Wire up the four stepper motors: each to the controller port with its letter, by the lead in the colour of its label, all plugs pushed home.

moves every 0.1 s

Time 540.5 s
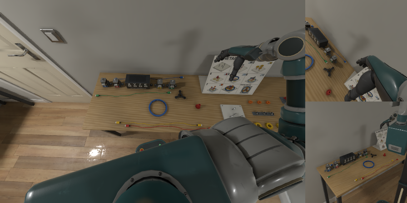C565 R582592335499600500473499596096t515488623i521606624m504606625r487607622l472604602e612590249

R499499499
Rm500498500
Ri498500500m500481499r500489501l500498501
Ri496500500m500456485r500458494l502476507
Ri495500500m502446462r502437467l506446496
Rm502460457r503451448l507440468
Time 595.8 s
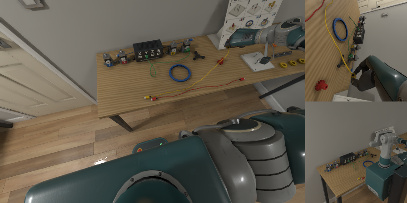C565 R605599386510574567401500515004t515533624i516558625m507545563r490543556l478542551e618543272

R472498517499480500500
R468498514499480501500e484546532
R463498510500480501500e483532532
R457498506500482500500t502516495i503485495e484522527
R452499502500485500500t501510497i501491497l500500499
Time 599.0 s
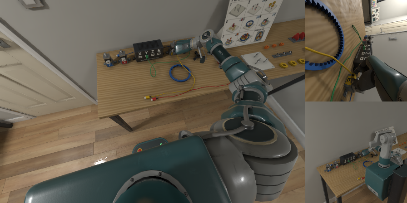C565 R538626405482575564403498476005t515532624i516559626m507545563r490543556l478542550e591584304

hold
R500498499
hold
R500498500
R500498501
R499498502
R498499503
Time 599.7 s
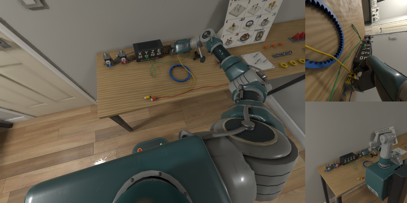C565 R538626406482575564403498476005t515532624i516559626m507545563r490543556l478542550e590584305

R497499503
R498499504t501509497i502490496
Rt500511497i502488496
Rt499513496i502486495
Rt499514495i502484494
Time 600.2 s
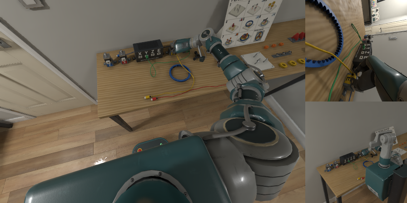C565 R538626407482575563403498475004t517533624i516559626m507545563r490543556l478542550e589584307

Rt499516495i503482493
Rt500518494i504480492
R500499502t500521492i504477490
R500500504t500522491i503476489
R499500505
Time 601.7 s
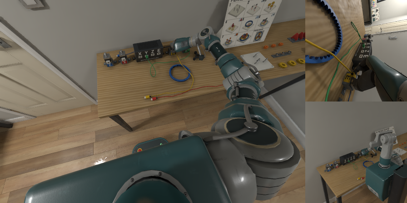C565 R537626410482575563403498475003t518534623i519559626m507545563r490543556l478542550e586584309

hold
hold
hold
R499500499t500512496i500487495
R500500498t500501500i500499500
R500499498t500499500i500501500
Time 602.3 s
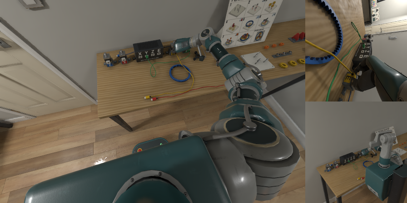C565 R538626409482575564403498475004t517533624i517560626m507545563r490543556l478542550e588584307

R499499497t501498500i501501500
R499498496t500498500i500501500
R498497495t500498500i500502500
R497494492500499500500t499494500i499506500m500499504r500498504l501498503
R495491486500497500500i498505499m500498507r500499503l500499503
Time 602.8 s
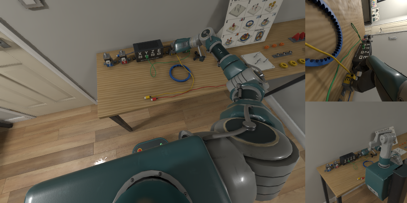C565 R537625407482575564403498475011t517529624i518564626m507545564r490543557l478541551e589584306

R492485475500492500500t498495500m500498507r500498507l501498505
R490481465500486500500t499499501m500500506r500500504l501499503
R487482460500482500500t499501500i499501500m500500505r500500504l501498503
R484487460500480500500m500500502r500500502l501499503
R481493461500479500500m500500502r500500502l500500502
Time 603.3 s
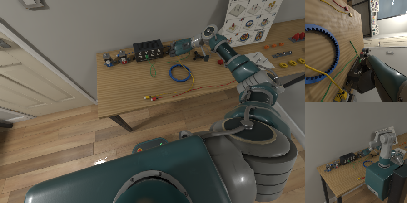C565 R532618391468575558412499453014t515526624i515567625m507543573r490541564l479538557e596581301

R480497462500479501500r500500502l500500502
R480499464500479501500
R480499465500479500500r500499501
R479499466500479500500
R480499467499480500500
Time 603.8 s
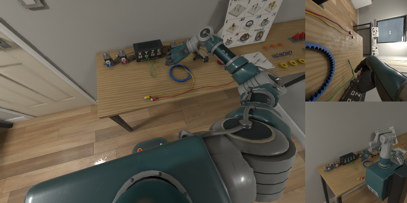C565 R521617372450574544434500425014t515526624i515568625m507543574r490541566l478538559e597581300

R480500467499480500500
R480499467500480500500
R480499467500479500500
R481499467500479500500
R480500467500480501500
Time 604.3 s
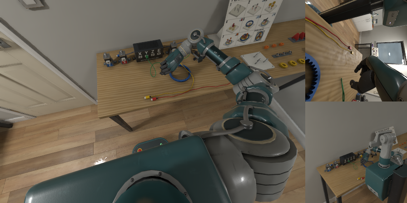C565 R511617355438575523465500406014t515526624i515568625m507543574r490540566l478538559e594583302

R479499467500480501500
R478499466500480500500
R478500465500480500500
R477502464500480500500
R477505464499479500500
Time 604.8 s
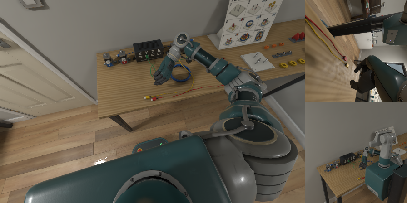C565 R501618337433574501499501400014t515526624i515568625m507543574r490540566l478538559e588587306

R478514466500480500500
R481524470500482500500
R486526477500488500500
R491520485500493500500
R496511492
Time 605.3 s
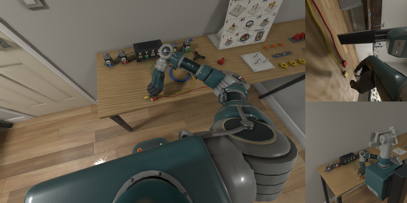C565 R493627324435574484525501403014t515526624i515568625m507543574r490540566l478538559e580593308

R498504496
hold
hold
R500507497
R501514496499500500500
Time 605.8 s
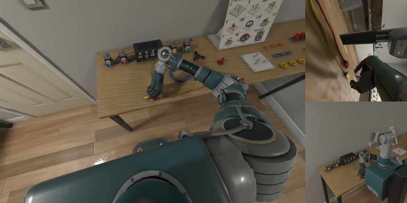C565 R492630322435574483525501403014t515526624i515568625m507543574r490540566l478538559e580594308

R501517496
R500515498
R499512498
R500509498
R500505499
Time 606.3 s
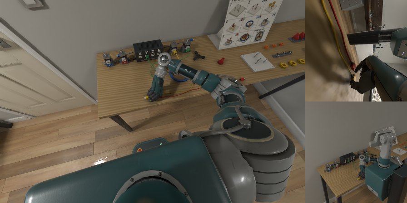C565 R493637322435574483525500403014t514526624i515568625m507543574r490540566l478538559e579596306

hold
hold
R499500500t502504499i501495499m500500499r500500499l500501500
R499499501t502510498i501490498m500500497r500500497l501501498
Rt502514497i502486496
R499500500i501489497m500500497r500500497l501501497
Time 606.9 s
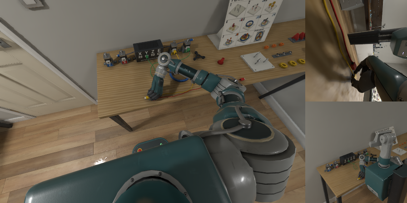C565 R492637323435574483525500403004t515533623i516560624m507543572r490540563l479539557e579596306

Rt501507498i501493498m500500497r500500497
Rt500502500i500498500m500500497l500500498
Rt501500500i500499500m500500497r500500497l500500498
Rm500500497l500500498
Rt501503500i500497500m500500497r500501498l500501498
Rm500501498
Ri501496499r500501499
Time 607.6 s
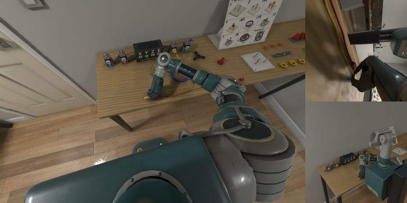C565 R492637323435574483525500403004t515533623i516561625m507544565r490541558l478541553e579596306

Rt501505499i501494498m500501499r500501499l500501499
Rt501506498i501493498m500501499r500501498
Rt501505499i500495499m500501498l500501499
Rt501503499i500497499m500500499
Rm499499500r499500500l501500500
R499498499t501504499i501496499
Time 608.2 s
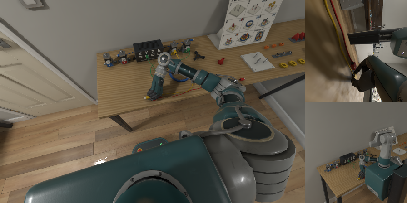C565 R492637323435574483525500403004t515533623i516561625m506545564r490542557l478542552e579596306

R500490500500501500500t501505499i501495499r500501500
R500479502500504500500t501506499i501494499m500501499l500500499
R501467503500510500500r500501499
R501460504501515500500t501507498i501493498
R502458506500519499500i501492498
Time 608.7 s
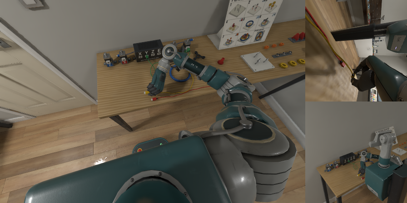C565 R493623325433574494510500401004t515534624i516560625m506545563r490543556l478542551e584592306

R502460510500520499500t501509498i501490497
R504465515500521500500t501507499i501492498
R505470520501521500500t501507498
R506477524500521500500t501508497i501492497
R506482527500520500500t501507498i501493498
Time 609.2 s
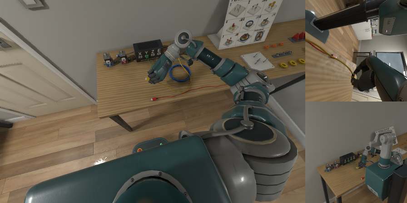C565 R496608335436575517473500404004t515533624i516560625m506545563r490543556l478542551e592584303

R507487529500521500500
R508490530501521500500i501493498
R508492530501521500500
R508494530501520500500
R509497530501521500500
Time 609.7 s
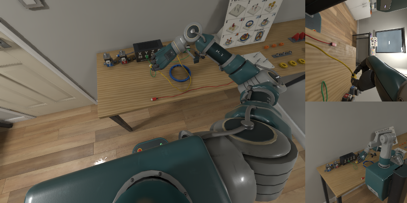C565 R500603352446574539441500419004t515533624i516560625m506545563r490543556l478542551e597580301

R510500531501521500500
R511503531501521499500t501508497i501492497
R512506530501521499500t501507498i501493498
R512510530501521500500t501508498i501492498
R513514530500521500500t501510497i502490497
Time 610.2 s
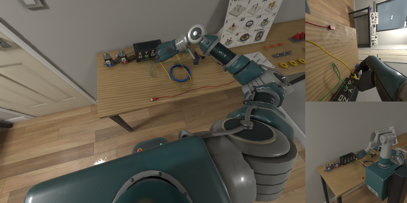C565 R507606369464574556416500446004t515534624i516560625m506545563r490543556l478542551e599578299

R513516532500521499500t501512497i502488496
R512516534501520499500t501514496i502486495
R507515537501518499500t501516495i502484494
R502515539501514500500t502517494i503483493
R497512535501508500500
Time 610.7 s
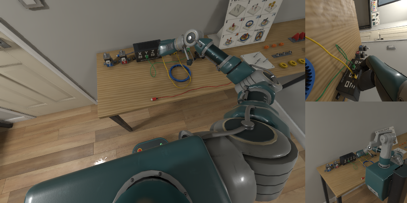C565 R512614389482575564404500473003t515534624i516559625m506545563r490543556l478542551e595581302

R496508526
R497503513
Rt502512496i502489496
Rt501507498i501494498
Ri501493498
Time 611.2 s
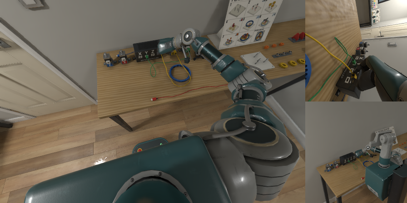C565 R511616394483574565403500474004t515534624i516560625m506545563r490543556l478542551e590583305

hold
hold
R499506500500501501500
R499514501499501502500
R499522501498500503500
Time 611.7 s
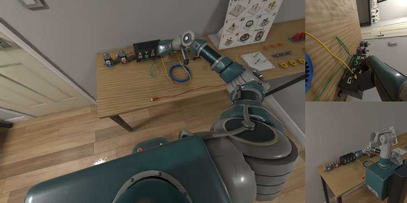C565 R511619394482575564403499475004t515534624i516561625m506545563r490543556l478542551e590584305

R498523502498500503500
R498517505499500503500
R497509507t501506498
R498502505
hold
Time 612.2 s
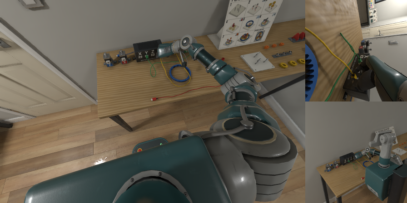C565 R510626397479575563403494475004t515533624i516560625m506545563r490543556l478542551e586589306

hold
Ri500494498
hold
R499499500
R499499501
R498499502
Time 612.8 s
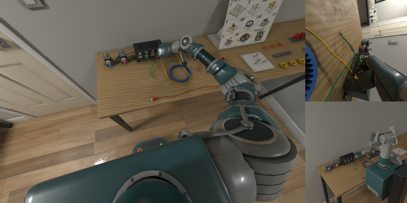C565 R510626397479575563403494475004t515533624i516560625m506545563r490543556l478542551e586588306

R498499503
R498499504
R498499504t501507498i501493498
R498499504t500509497i501491497
Rt500511497i502489497
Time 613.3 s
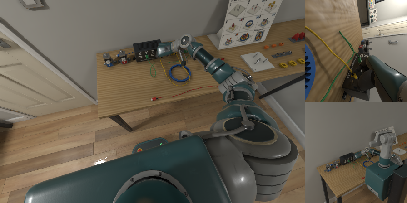C565 R509626399479575562403494475004t517534624i516560625m506545563r490543556l478542551e584589308

Rt499512496i502488496
Rt499514496i502486495
Rt499515495i503484494
R499499501
Rt499518494i503482493
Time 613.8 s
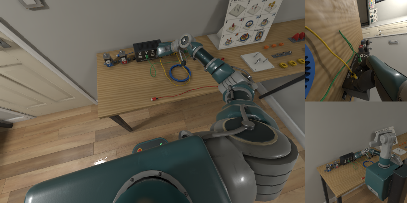C565 R509626400479575563403494475003t517534624i517560625m506545563r490543556l478542551e584589308

R499499502t499521492i502478491
R499498504t500522491i503478490
R499498506
R498498507
R498499508t498521492
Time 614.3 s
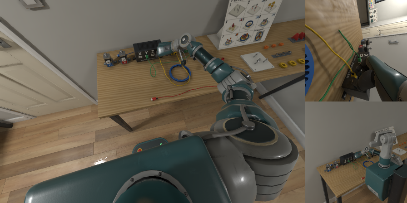C565 R509626401479576562403494475002t518536623i516560625m506545563r490543556l478542551e583589309

R498499509
R498499508
R498499508
R497500508
Rt500522491
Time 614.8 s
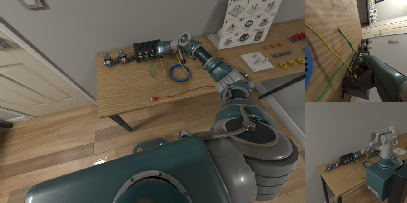C565 R509626402479576562403494474003t517535624i517559624m506545563r490543556l478542551e581589311

R498500504
R499500499
R499500499
hold
hold
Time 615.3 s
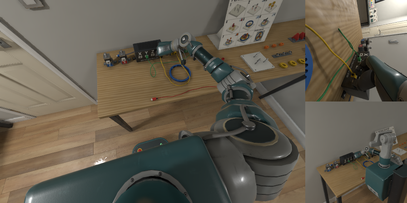C565 R509626401479575562403494475003t517534624i516559624m506545563r490543556l478542551e582589309

R499500499t501517494i502484494
R499500498t500506498i501494498
Rt500499500i500501500
R499499498
R499498496t500499500i500502500
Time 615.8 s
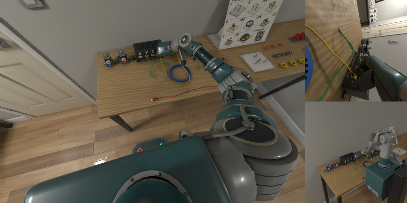C565 R509626400479575563403494475006t516532624i516560625m506545563r490543556l478542551e583589308

R499497495t500499500i500502500
R499494491500499500500t501497500i500503500
R499491487500497500500i500502500
R500486478499492500500
R501483471499486499500t500499499m500499502r500499501l500499501
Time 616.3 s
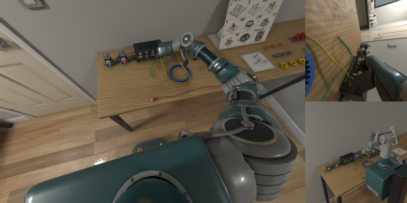C565 R509622393475576561405494468011t517528624i516564624m506545563r490543556l478542551e587587306

R501483466499482499500t499498500i500502500m500499505r500500503
R500487465498480499500i499503501m500500506r500499504l501498505
R498491465498480499500t498499501m500498505r500497504l501499503
R497495466498479499500m500498504r500497504l501498504
R497498467498479498500m500500505r500498504l500499504
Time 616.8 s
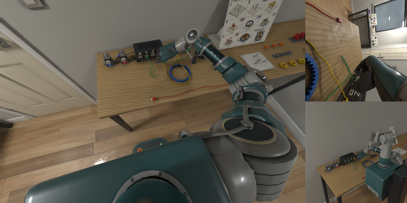C565 R509617376458577548422496438013t515527624i515567626m506542571r490539562l479539556e591584304

R496499468498479498500r500500502
R496499468499480498500m500500502r500500502l500500503
R496499468499480498500m500500501
R497499469499480498500r500500502
R496498469499479498500r500501501
